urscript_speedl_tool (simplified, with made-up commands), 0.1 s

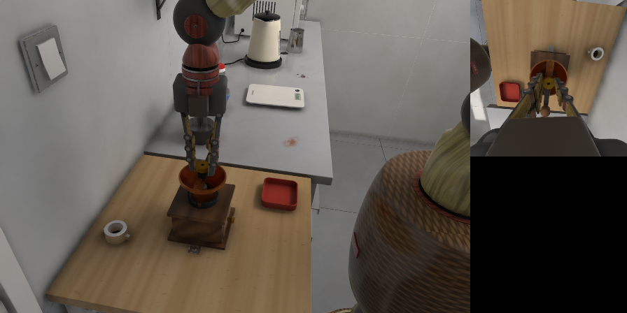R -48 424 574, 1 100 0, -100 1 3, 26. Camera 608, 3 58 81, 100 -4 0

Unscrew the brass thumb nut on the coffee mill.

speedl(in_tool([0.000, 0.000, 0.000, -0.05, -0.01, -2.23]), a=5)
rq_move(225)
